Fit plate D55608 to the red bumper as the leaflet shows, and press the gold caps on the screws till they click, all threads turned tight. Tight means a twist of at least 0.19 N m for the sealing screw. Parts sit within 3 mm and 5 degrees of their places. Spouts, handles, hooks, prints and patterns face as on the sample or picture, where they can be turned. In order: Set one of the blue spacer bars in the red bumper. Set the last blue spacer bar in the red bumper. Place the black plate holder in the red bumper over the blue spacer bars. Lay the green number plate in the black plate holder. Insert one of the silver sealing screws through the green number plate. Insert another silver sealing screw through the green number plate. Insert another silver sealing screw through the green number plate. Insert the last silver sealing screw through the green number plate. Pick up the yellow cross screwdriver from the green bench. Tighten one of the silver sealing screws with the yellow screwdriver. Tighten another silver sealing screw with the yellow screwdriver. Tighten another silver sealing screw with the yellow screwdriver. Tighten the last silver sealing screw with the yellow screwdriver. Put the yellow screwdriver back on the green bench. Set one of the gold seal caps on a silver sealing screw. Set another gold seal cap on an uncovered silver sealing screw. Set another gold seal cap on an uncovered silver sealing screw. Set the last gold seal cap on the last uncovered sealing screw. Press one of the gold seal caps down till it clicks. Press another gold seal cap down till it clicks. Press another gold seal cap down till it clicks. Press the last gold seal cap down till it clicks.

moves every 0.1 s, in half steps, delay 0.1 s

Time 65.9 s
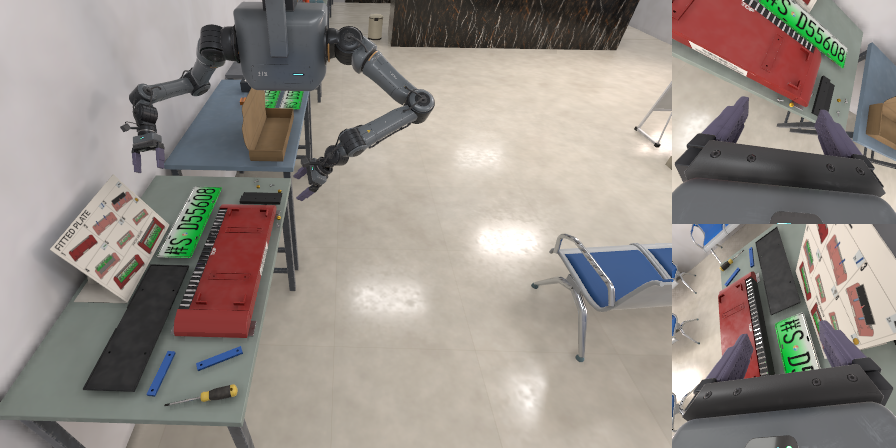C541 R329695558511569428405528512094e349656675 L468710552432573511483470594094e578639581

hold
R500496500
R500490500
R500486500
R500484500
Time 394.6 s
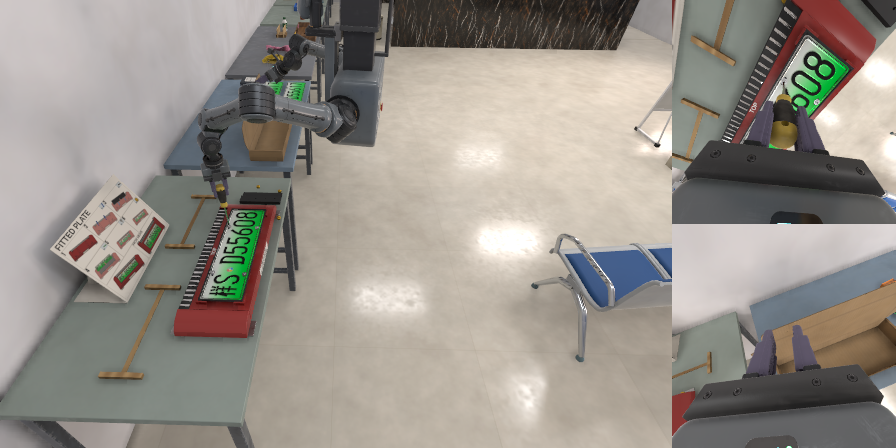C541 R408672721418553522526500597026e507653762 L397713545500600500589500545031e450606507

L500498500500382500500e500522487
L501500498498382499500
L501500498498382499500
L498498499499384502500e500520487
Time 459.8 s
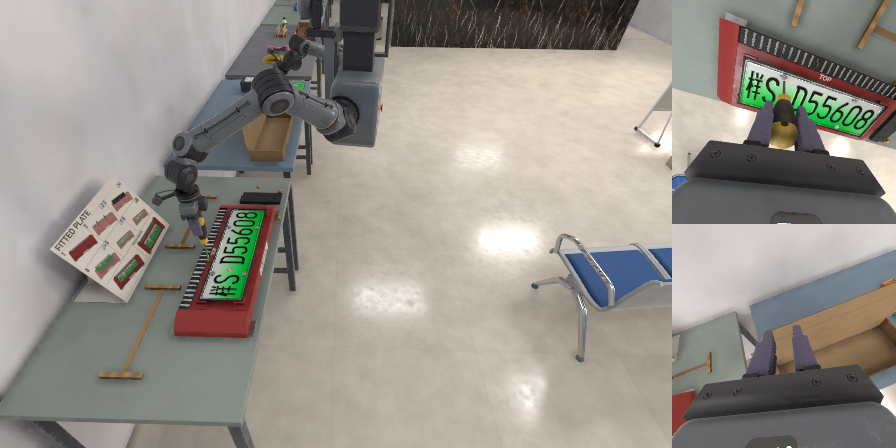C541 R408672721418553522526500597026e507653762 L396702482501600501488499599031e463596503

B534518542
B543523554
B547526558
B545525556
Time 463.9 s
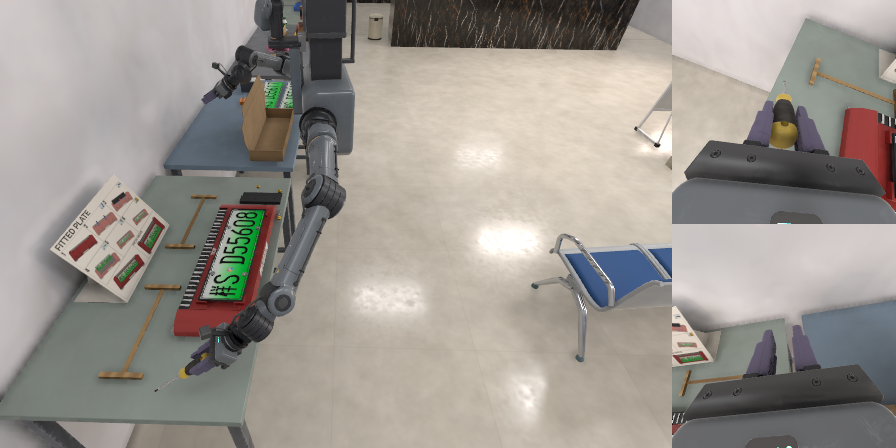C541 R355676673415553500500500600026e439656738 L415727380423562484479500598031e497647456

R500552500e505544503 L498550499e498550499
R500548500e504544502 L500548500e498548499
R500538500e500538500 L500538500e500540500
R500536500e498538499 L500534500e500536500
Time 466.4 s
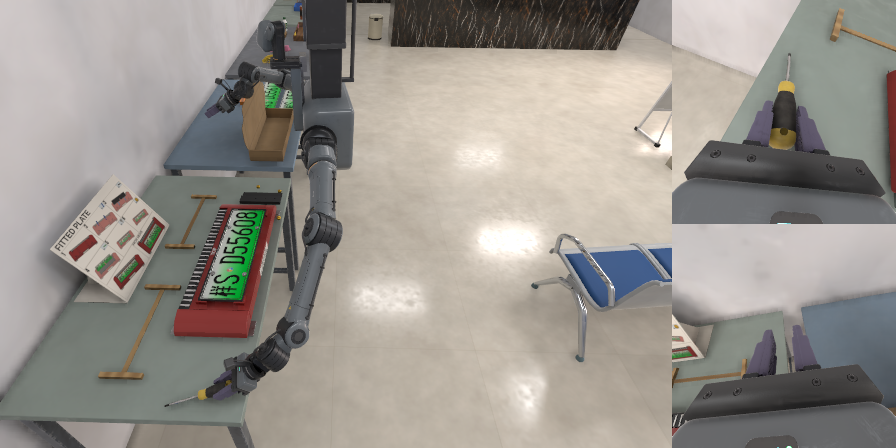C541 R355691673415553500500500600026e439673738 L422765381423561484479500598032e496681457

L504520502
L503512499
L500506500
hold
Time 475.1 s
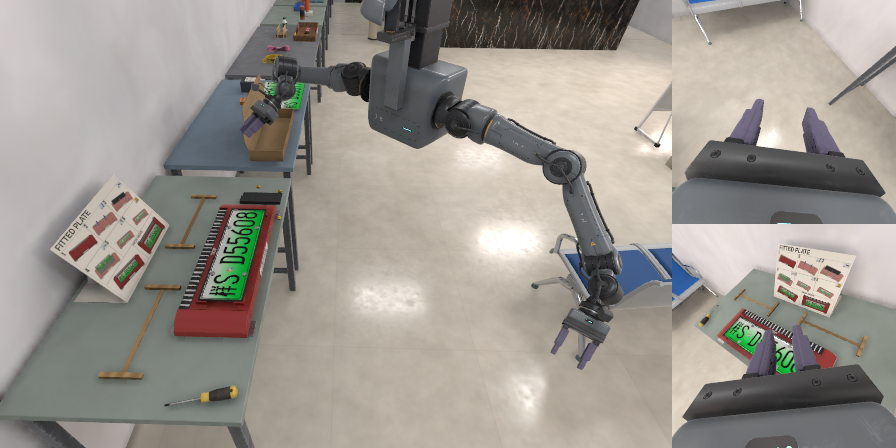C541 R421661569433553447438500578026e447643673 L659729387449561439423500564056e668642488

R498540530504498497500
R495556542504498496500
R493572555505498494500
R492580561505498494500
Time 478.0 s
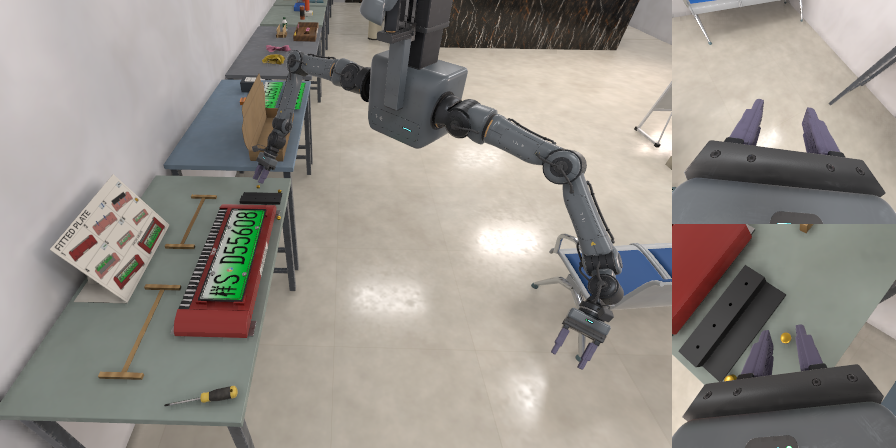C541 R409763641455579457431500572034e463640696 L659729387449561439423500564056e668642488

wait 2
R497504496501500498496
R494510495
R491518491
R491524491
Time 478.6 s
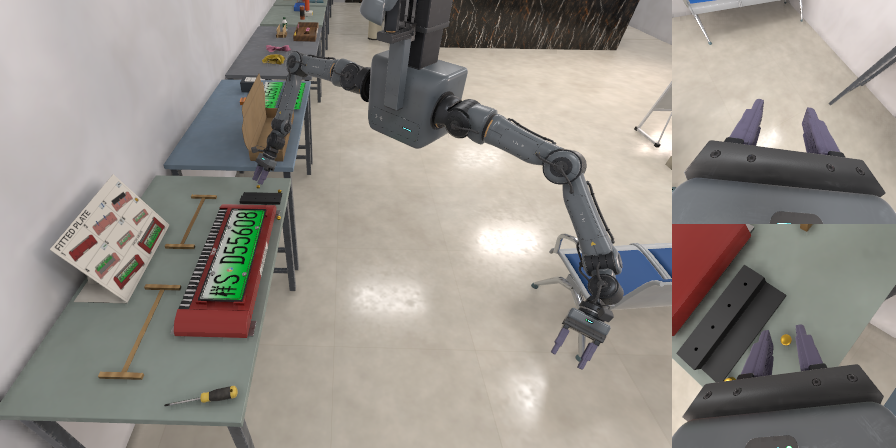C541 R408765640456579458431500572034e462641696 L659729387449561439423500564056e668642488

R493524492
R496520496
R496514498
R500508500
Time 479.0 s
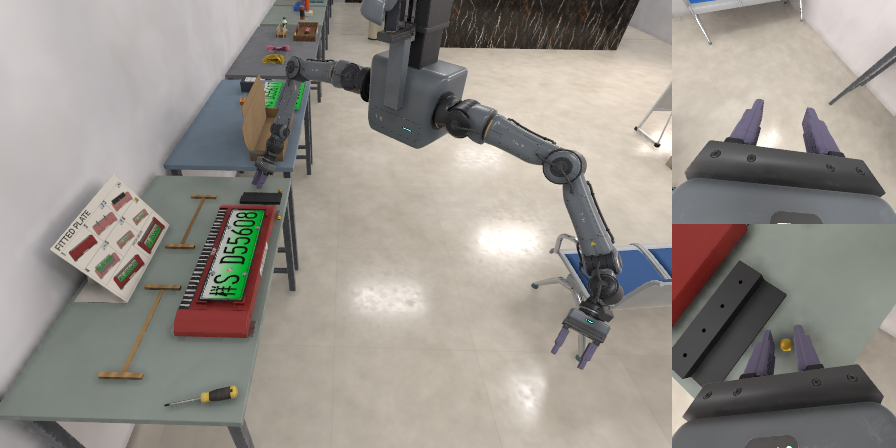C541 R407769639456579458431500572030e461646694 L659729387450561439423500564056e668642488

R500504500
hold
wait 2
R500500500500500500470
hold
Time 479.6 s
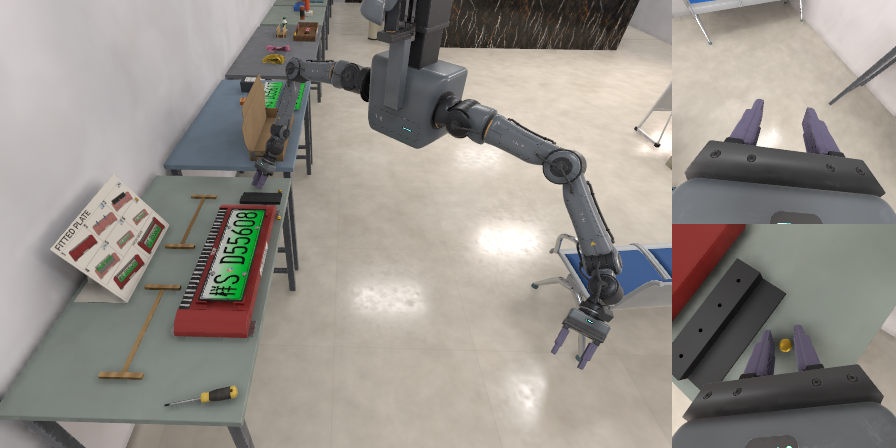C541 R407770639456579458431500572030e461647693 L659729387449561439423500564056e668642488

hold
hold
hold
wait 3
R500490500
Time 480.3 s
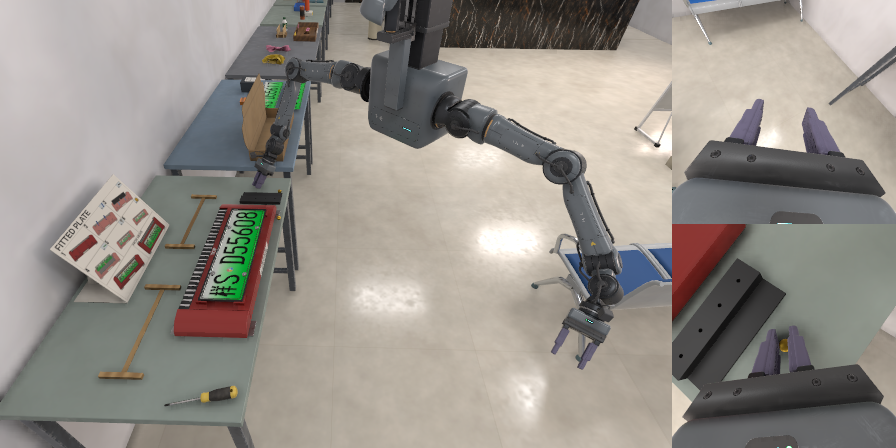C541 R406770639456579458431500572017e461647693 L659729387449561439423500564056e668642488

R501480498
R501468489500498500500
R502456479
R505444460500498500500
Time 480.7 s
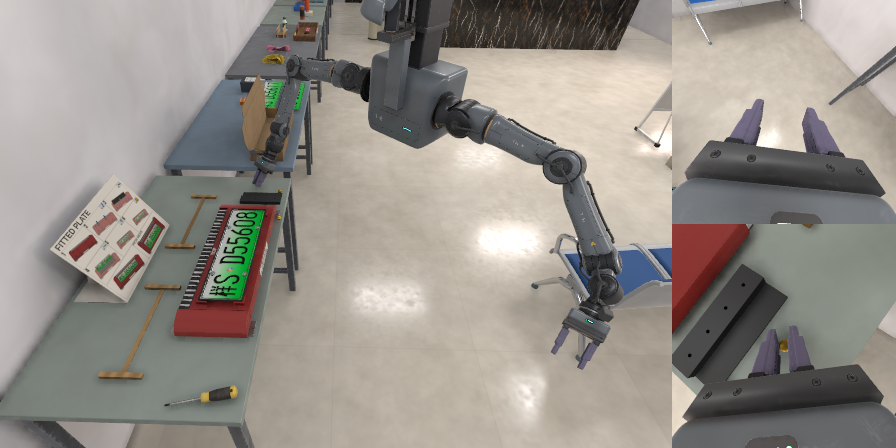C541 R407766638456579458430500572017e461644694 L659729387449561439423500564056e668642488

R506438443500496500500
R509438428501494498500
R511442416501494498500
R510448409500494500500
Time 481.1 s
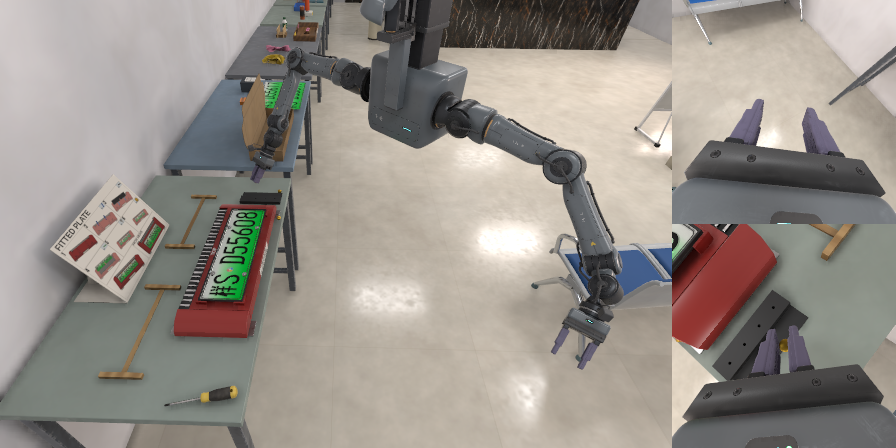C541 R408753626457579457428500570017e463638696 L659729387449561439423500564056e668642488

R513458403498494499500
R514468402498494499500
R514474397500494500500
R513480394500494500500
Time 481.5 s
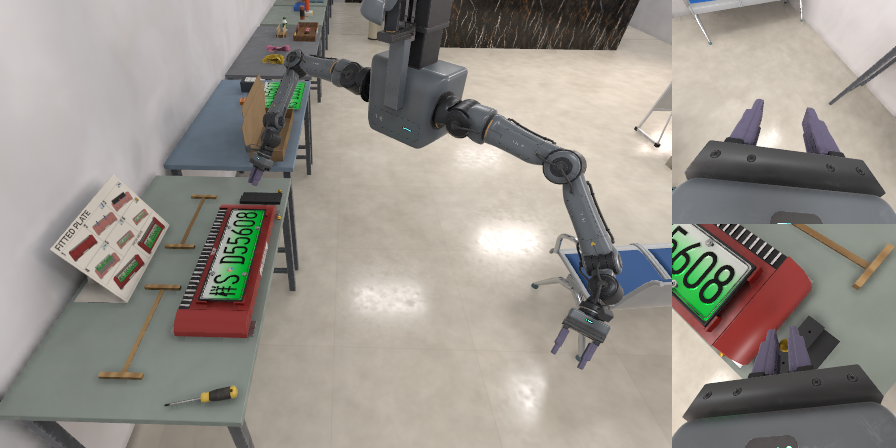C541 R411744605460579454425500567017e460641693 L659729387450561439423500564056e668642488

R515486395500494500500e469544451
R515490395500494500500
R513490394500494500500
R513496394500494500500
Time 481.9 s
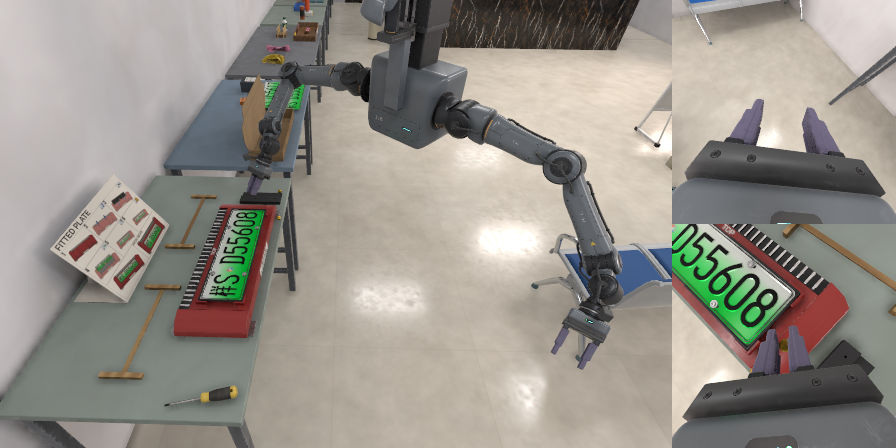C541 R414740582462579453422500563017e454651683 L659729387450561439423500564056e668642488

R515498394500494500500
R515500394500494500500
R515502395500494500500
R513502394500494500500
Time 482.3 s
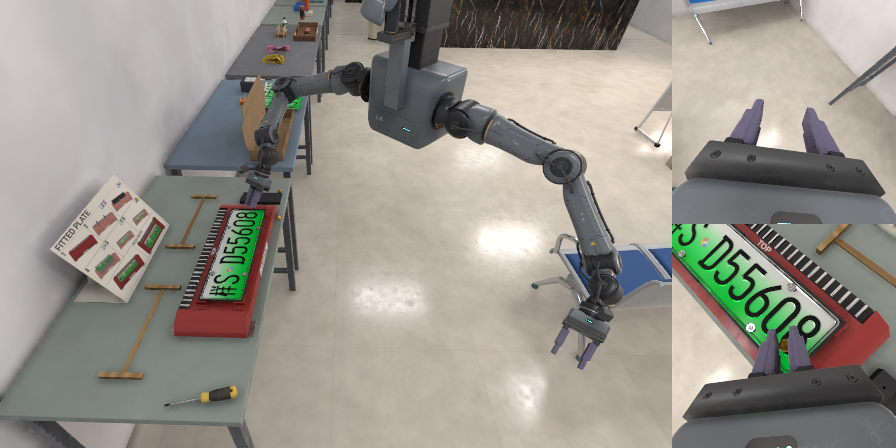C541 R417740559464579451419500559017e448661666 L659729387450561439423500564056e668642488

R513502394500494500500
R515504395500494500500
R515504395500494500500
R515506395500494500500
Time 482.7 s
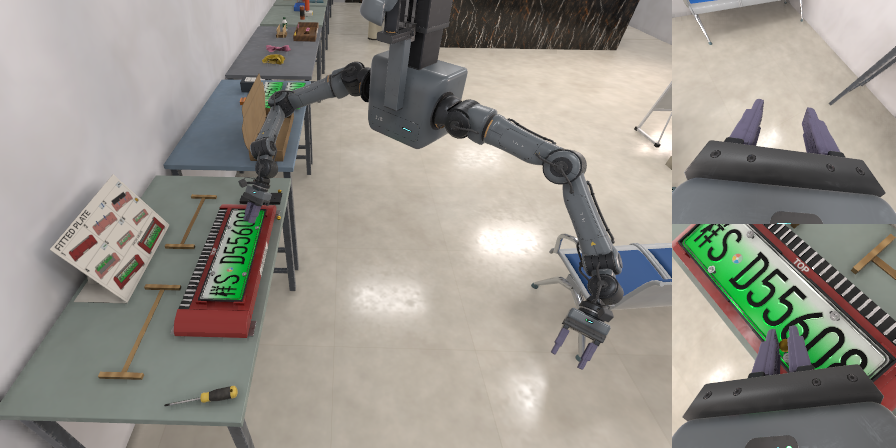C541 R420740535467579449417500555017e446668645 L659729387450561439423500564056e668642488

R513506394499494502500
R515508395499494502500
R515508395500494500500
R513512399500494500500
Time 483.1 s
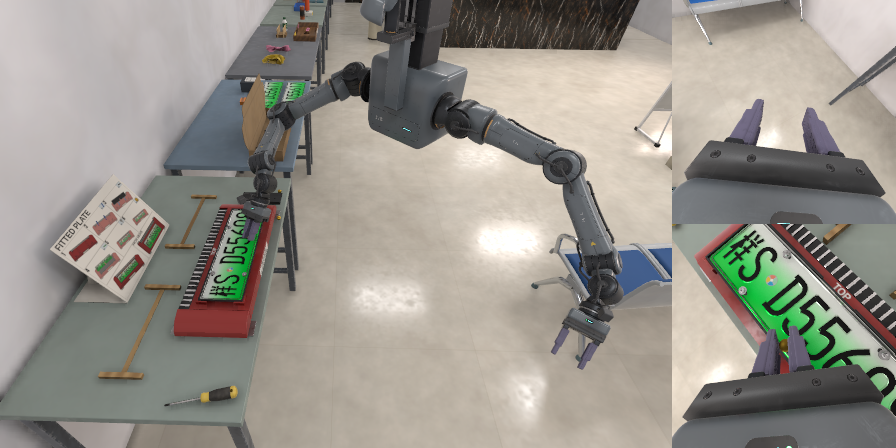C541 R423742512469579448414500551017e448672623 L659729387450561439423500564056e668642488

R510514404500494500500
R507516419497496501500
R503516437497496501500
R497514461
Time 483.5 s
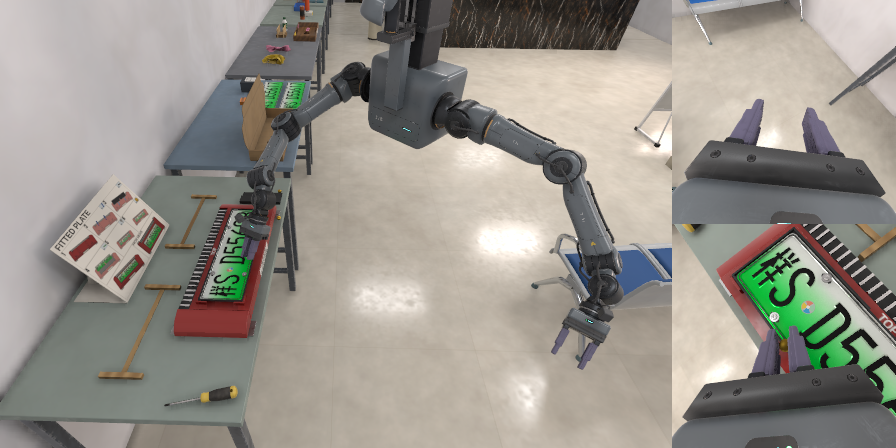C541 R426745491471579446412500548017e456672602 L659729387450561439423500564056e668642488

R495510479
R497508492
hold
hold
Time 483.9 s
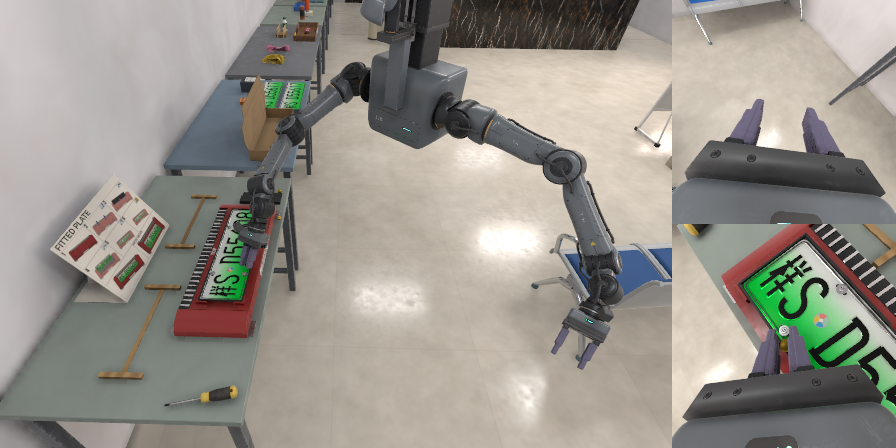C541 R425747485472579445412500547017e460672594 L659729387450561439423500564056e668642488

hold
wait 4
R497500496
R496502491
R493504483
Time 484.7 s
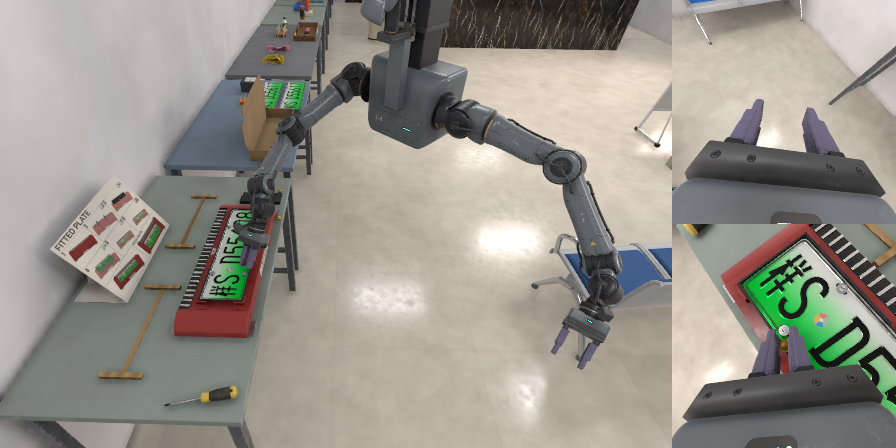C541 R425748485472579445412500547017e461672594 L659729387449561439423500564056e668642488

R490504479502500501500
R490506479
R491506482
R494506490
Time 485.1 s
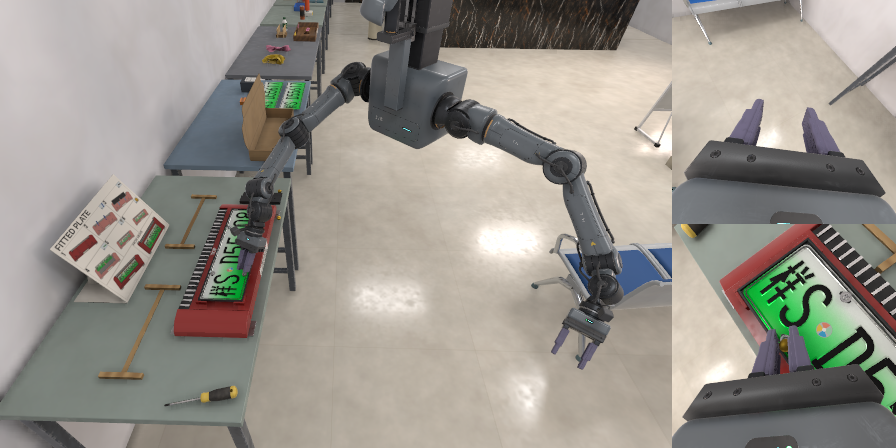C541 R424749481472579446412500547017e465671587 L659729387450561439423500564056e668642488

R497504496
hold
hold
hold
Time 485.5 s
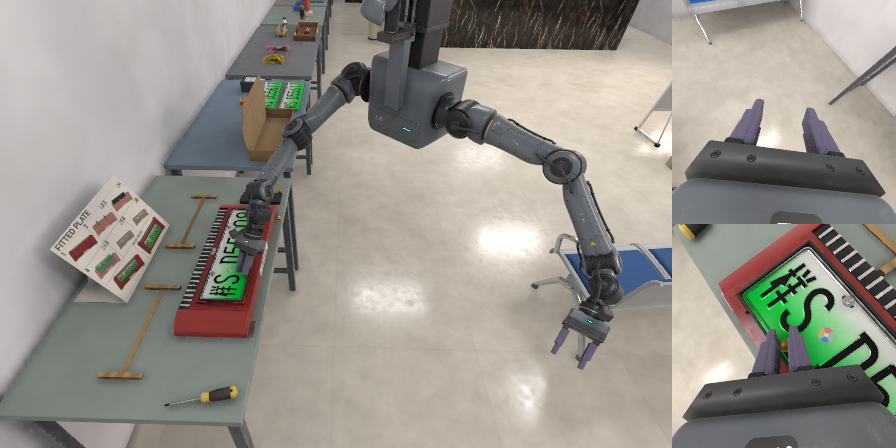C541 R423749479471579446412500547017e468670584 L659729387450561439423500564056e668642488

R498504499
R498506499
R500508500
R500508500
R500508500
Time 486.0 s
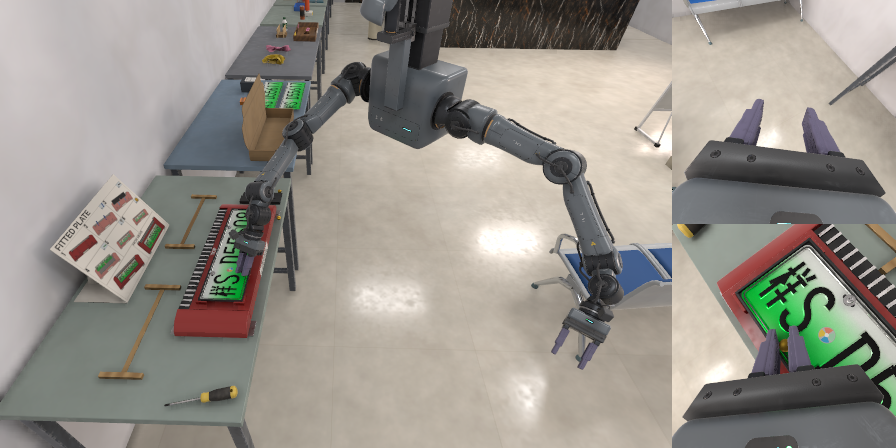C541 R423751479471579446412500547017e469670583 L659729387450561439423500564056e668642488

R500510500
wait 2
R499506502
R499502502500500500510
R500500500
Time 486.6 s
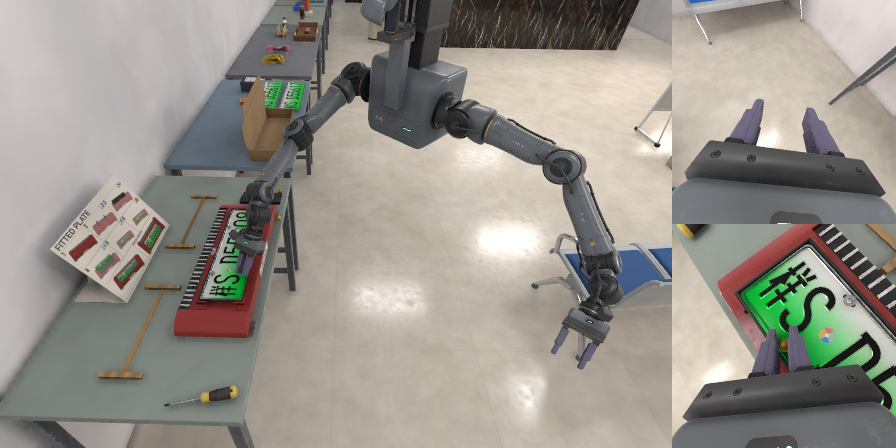C541 R423751479471579446412500547017e469670583 L659729387449561439423500564056e668642488

hold
hold
R500500500
hold
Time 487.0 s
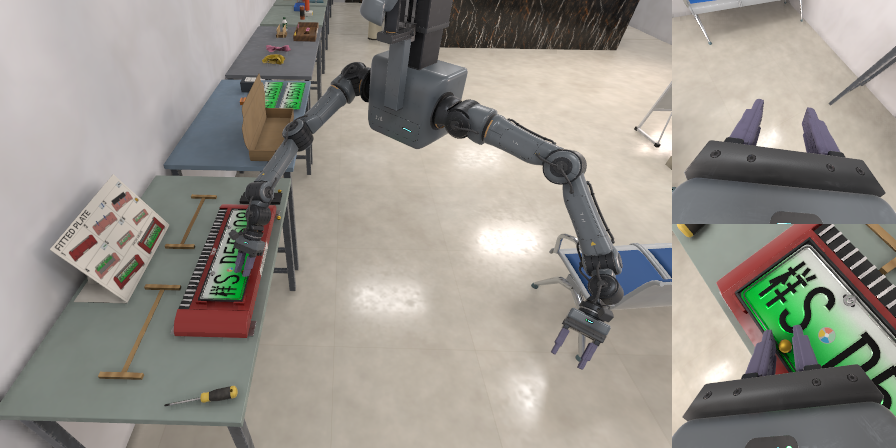C541 R423751479471579446412500547027e469670583 L659729387449561439423500564056e668642488

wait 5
R501502498
hold
hold
hold
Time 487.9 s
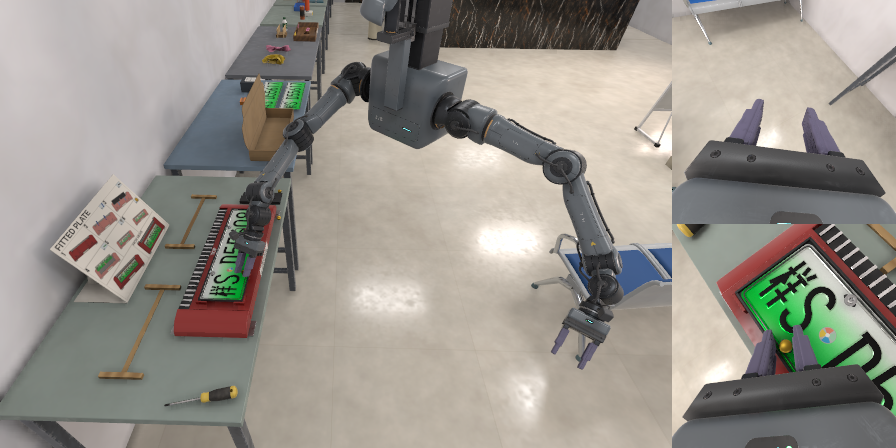C541 R423751479471579446412500547027e469670582 L659729387449561439423500564056e668642488

R501492503
R502484505500500500507
R500474509
R502466514500498500500
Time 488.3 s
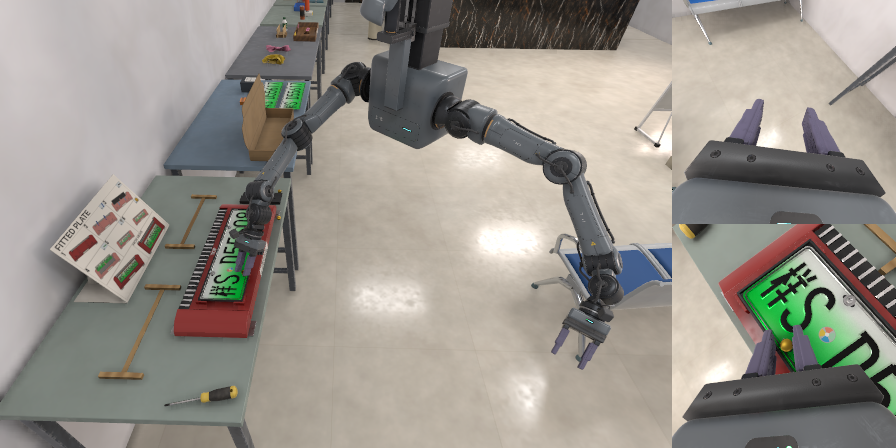C541 R423749479471579446412500547027e467670585 L659729387449561439423500564056e668642488

R504460529497498501500
R506462550497498501500
R507472575497498501500
R509480589497496501500
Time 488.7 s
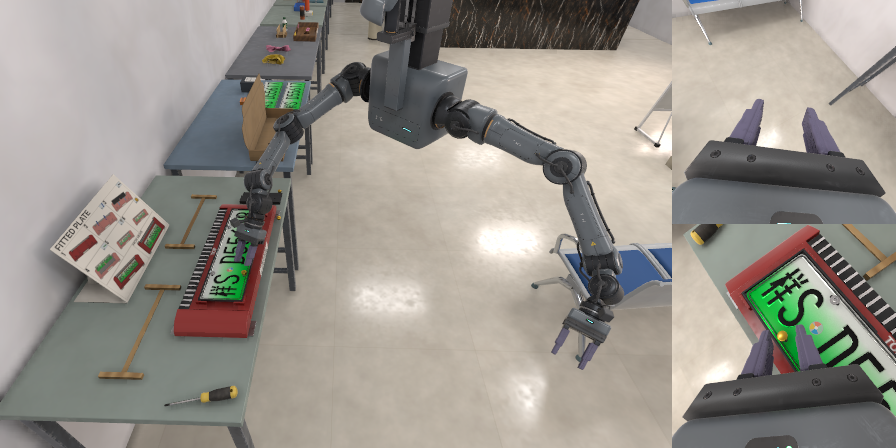C541 R424741486471578445411500546034e457670597 L659729387449561439423500564056e668642488

R511486599496496500500
R511490604495496502500
R510492606495496502500
R510492606496496500500
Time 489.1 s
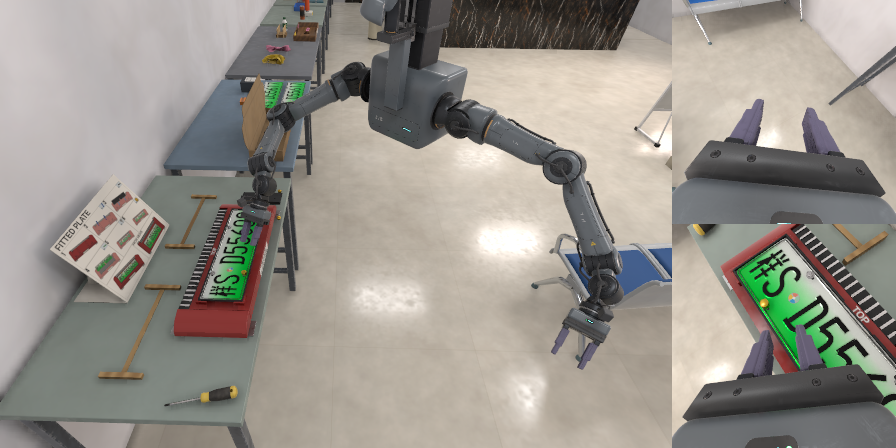C541 R426737507472576442410500544034e448670623 L659729387449561439423500564056e668642488

R510494606496494500500
R511494604495494502500
R511496604495496502500
R511496604495496502500
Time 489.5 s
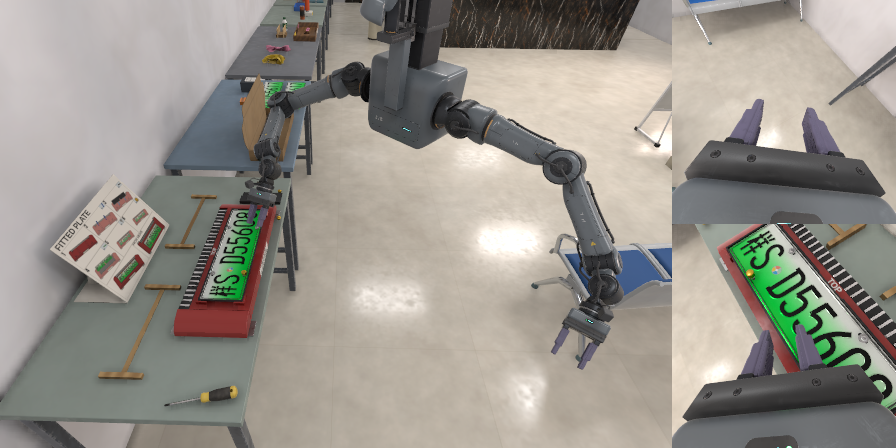C541 R428735531473574438409500541034e446667649 L659729387449561439423500564056e668642488

R510496606495496502500
R510498606495496502500
R510500606495496502500
R510502606495496502500
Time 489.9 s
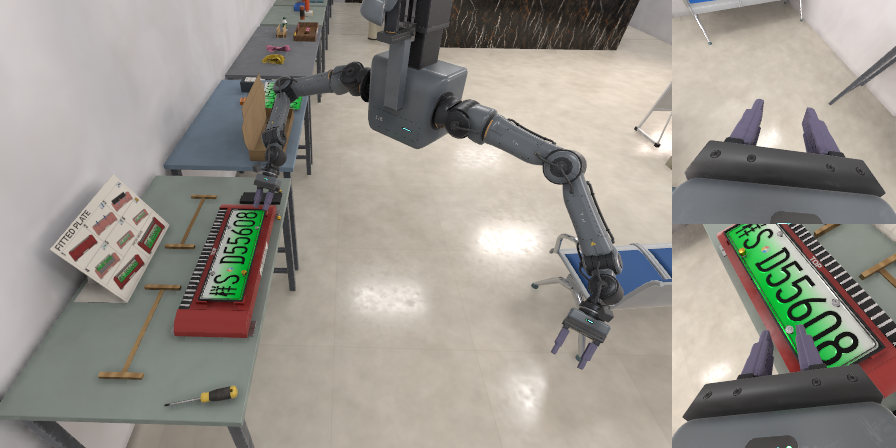C541 R430734554473571434408500538034e450659672 L659729387449561439423500564056e668642488

R510502606495496502500
R509504603495496502500
R508508605495496502500
R511510604495496502500
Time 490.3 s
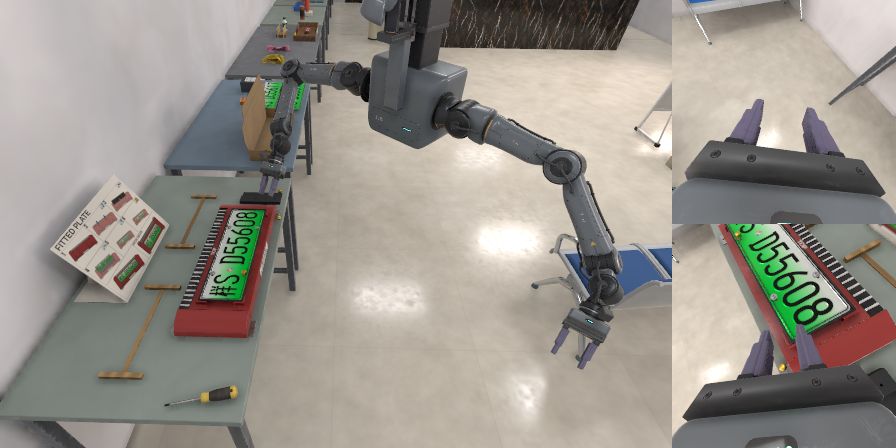C541 R432735578474568431406500535034e458646690 L659729387449561439423500564056e668642488

R511516604495496502500
R509520603495496502500
R508526600495496502500
R509534598495496502500
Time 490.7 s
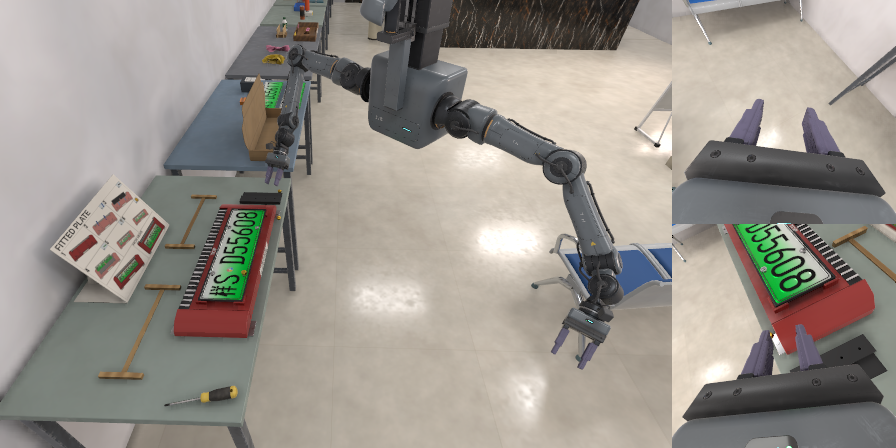C541 R434738601475564428405501533034e464635698 L659729387449561439423500564056e668642488

R510544592495496502500
R509552589495498502500
R507558580495498502500
R507560566495496502500
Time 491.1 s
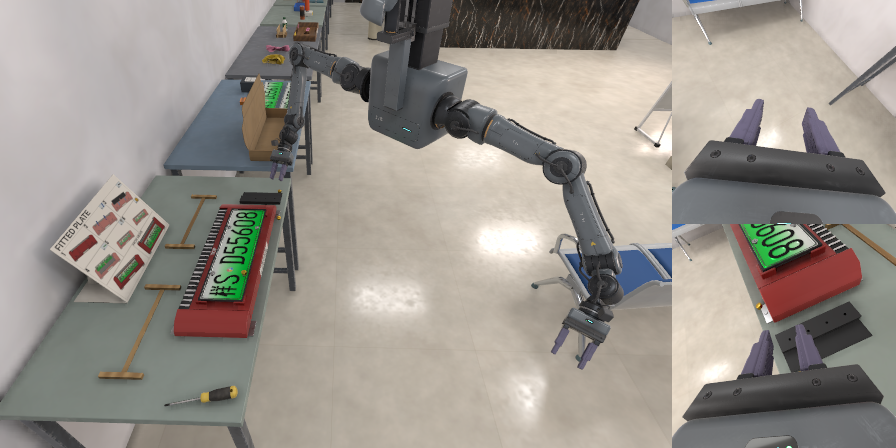C541 R436747622477561424405500530034e465634699 L659729387449561439423500564056e668642488

R504554545496496503500
R501546525
R497532510497500501500
R496520498
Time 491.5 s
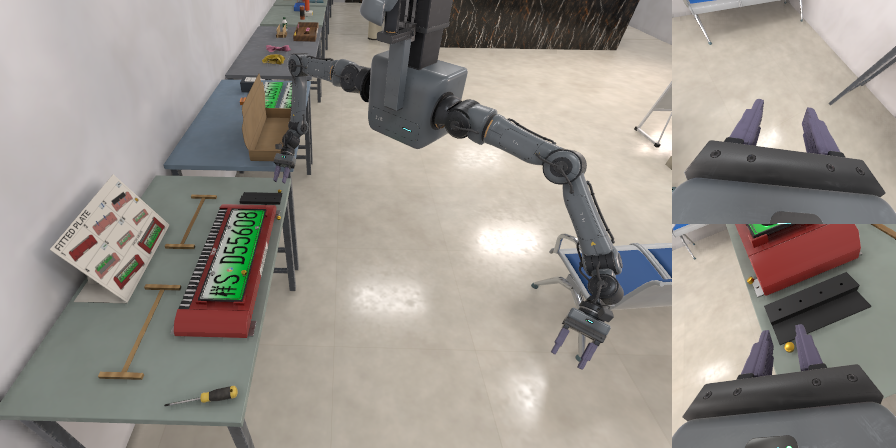C541 R437759633478559422404500527034e464643697 L659729387450561439423500564056e668642488

R499510497
hold
R500500500
hold
hold
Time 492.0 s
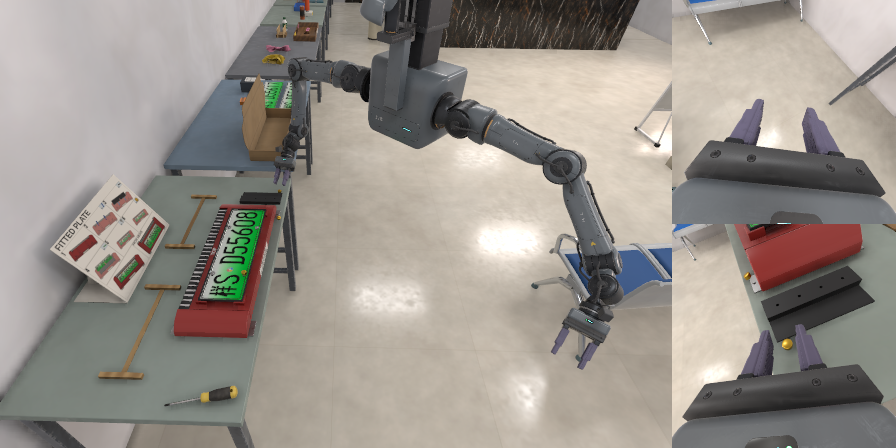C541 R437762633477558421404500528034e463647696 L659729387449561439423500564056e668642488

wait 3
R499506497500500500496
R496512494
R496520489
R496526489
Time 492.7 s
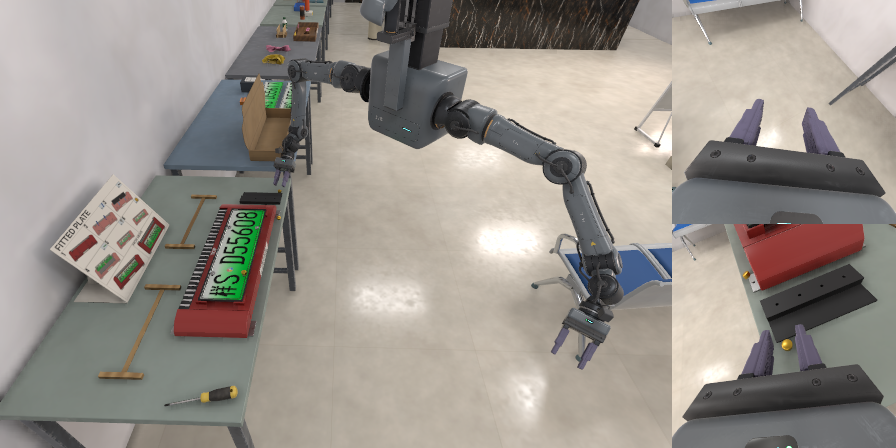C541 R436763632478558421404500528030e463648695 L659729387449561439423500564056e668642488

R498528490
R497524492
R497516496
R498508499
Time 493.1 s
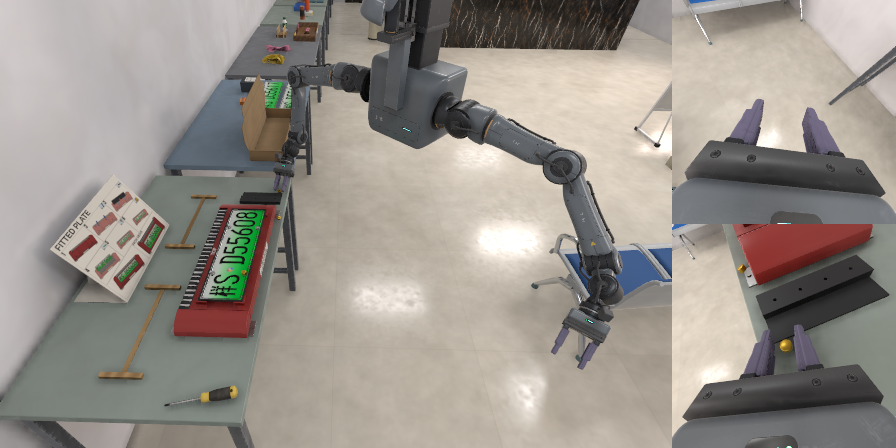C541 R436769630478558421404500528030e462654693 L659729387450561439423500564056e668642488

hold
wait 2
R499500502500500500470
hold
hold
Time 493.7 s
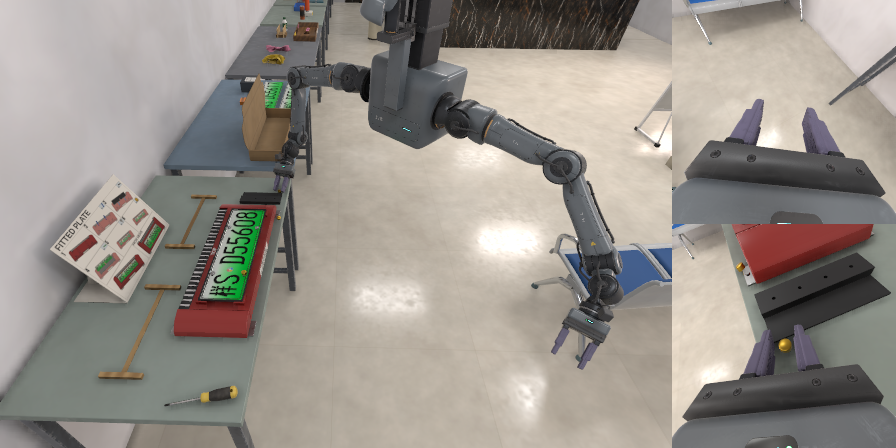C541 R436770630477558421404500528030e462655693 L659729387449561439423500564056e668642488

hold
hold
hold
hold
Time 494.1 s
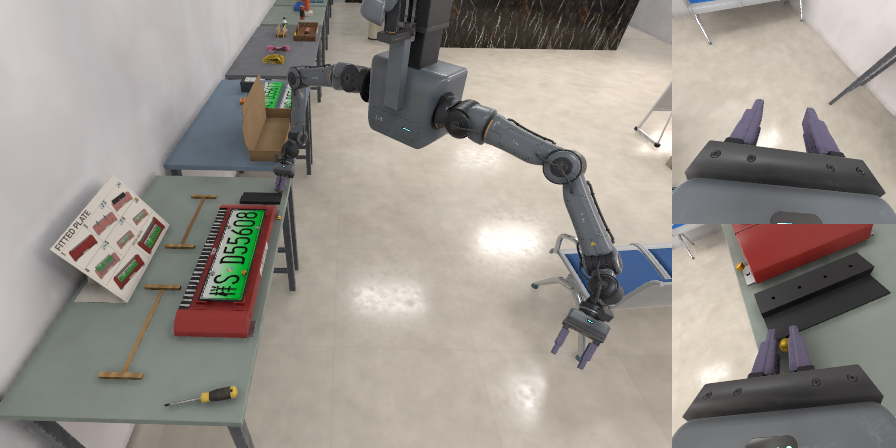C541 R436770630477558421404500528017e462655693 L659729387449561439423500564056e668642488

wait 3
R500492500
R501480498
R497466492500502500500
R492452485500506500500
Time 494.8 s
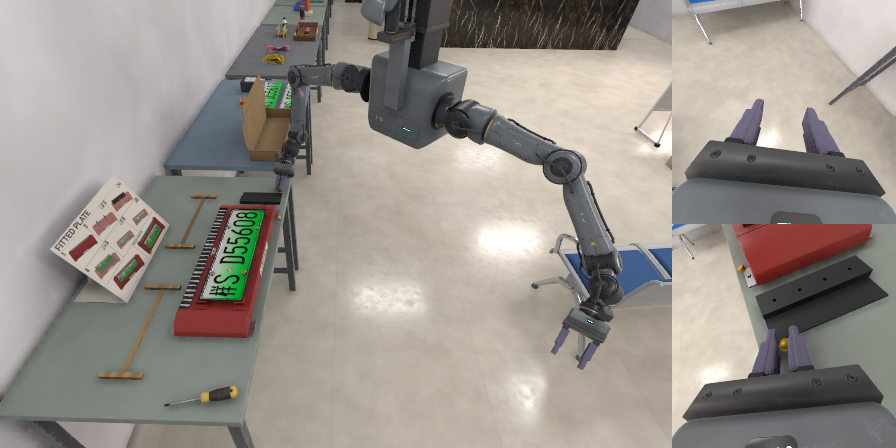C541 R436768630477558421404500528017e462653694 L659729387449561439423500564056e668642488

R488436471503510499500
R482426460503514499500
R478428446501518498500
R473434433501520498500
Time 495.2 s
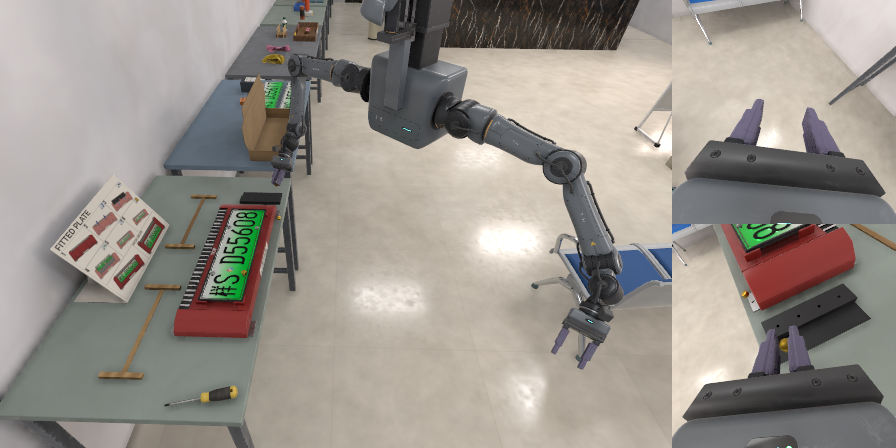C541 R433754624472559424406500535017e463641697 L659729387449561439423500564056e668642488

R470446422503522499500
R466458416502522501500
R464470410500522500500
R462480407500522500500
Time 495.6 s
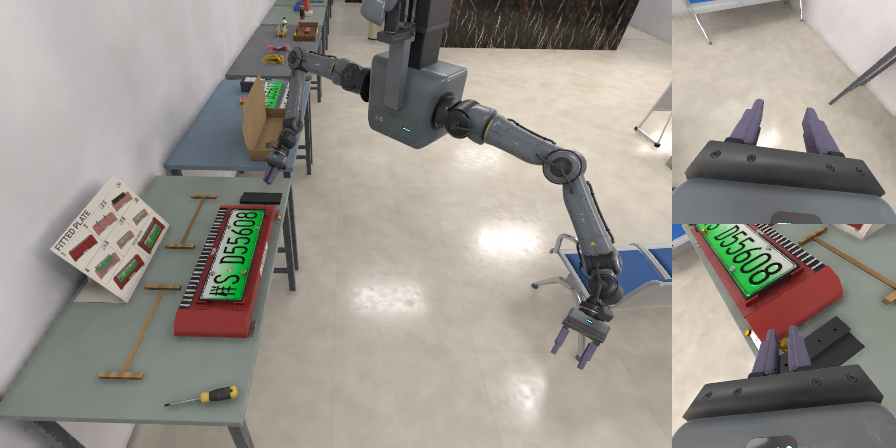C541 R426742607460560431413500550017e463638697 L659729387449561439423500564056e668642488

R461488404500522500500
R463496405502522501500e467556450
R463502405502522501500
R462502402500522500500
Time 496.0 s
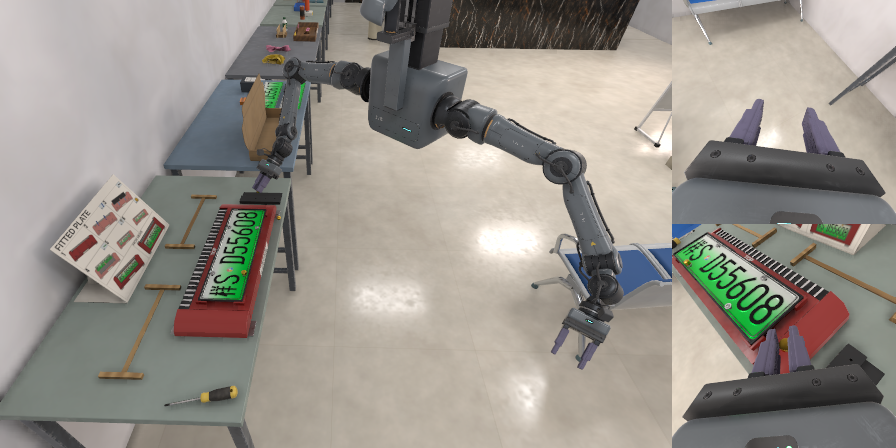C541 R418740587449560438423500564017e458649689 L659729387450561439423500564056e668642488

R463508405500524500500
R463510405499524502500
R465516409499522502500
R464518415498520504500
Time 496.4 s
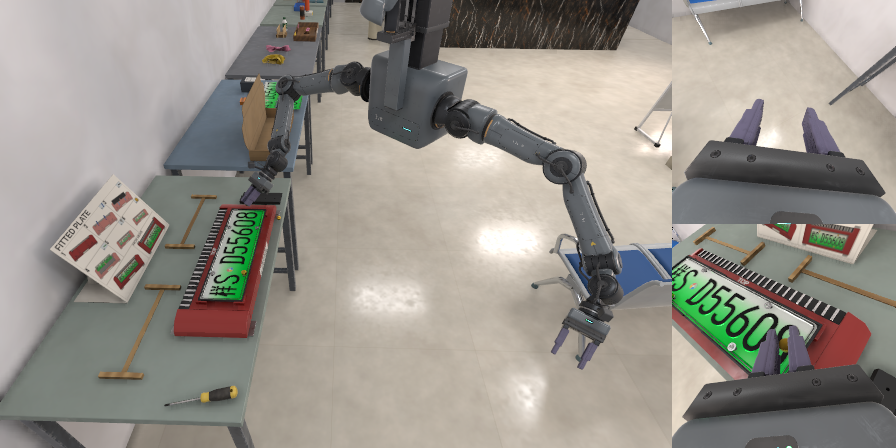C541 R410741565439560448435500576017e451663672 L659729387450561439423500564056e668642488

R468520430498518504500
R472520448499514502500
R479516470499510502500
R486512484
